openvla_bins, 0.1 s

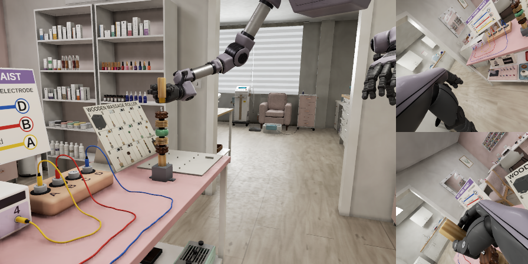R -135 -155 1052, 10 19 -98, -100 0 -10, 24, tips 16 25 124, 22 65 125, 5 65 125, -12 43 56, -28 40 51. L 493 -92 765, -7 100 -6, 86 9 50, 96, tips 15 12 123, 26 -105 124, 5 -106 125, -16 -106 122, -40 -102 103. Base. Camera 1141, 1 -98 -18

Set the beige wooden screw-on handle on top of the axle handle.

128 129 128 127 128 128 25 128 128 128 128 128 128 128 128 128 128 128 128 128 128 128 128 128 128 128 128 128 255 128 128 128 128 128 128 128 128 128 128 128 128 128 128 128 128 128 128
